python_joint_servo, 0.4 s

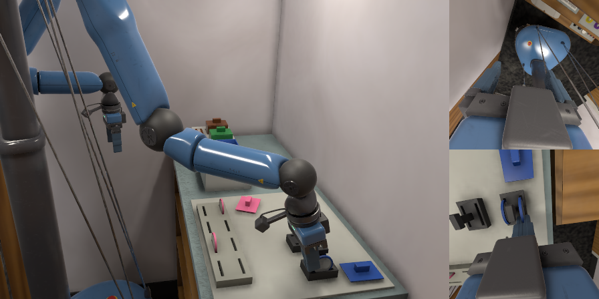R joints 53 21 69 10 -79 -40, 424 -611 53, 25 -6 -97, -24 -97 -1, 3. L joints -4 -45 130 0 -85 4, 165 209 64, 0 0 -100, 0 -100 0, 94. Torso joints 830. Base. Camera -62 -1143 617, 41 82 -40, 90 -44 2
right.servo_j([0.926, 0.358, 1.209, 0.171, -1.371, -0.703])
right.gripper.move(0.003)
left.servo_j([-0.072, -0.780, 2.270, 0.000, -1.488, 0.073])
left.gripper.move(0.094)
torso.move(0.830)
base.move(0.000, 0.000, 0.000)

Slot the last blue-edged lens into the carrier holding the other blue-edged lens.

right.servo_j([0.923, 0.369, 1.169, 0.172, -1.342, -0.704])
right.gripper.move(0.013)
left.servo_j([-0.073, -0.780, 2.270, 0.000, -1.488, 0.075])
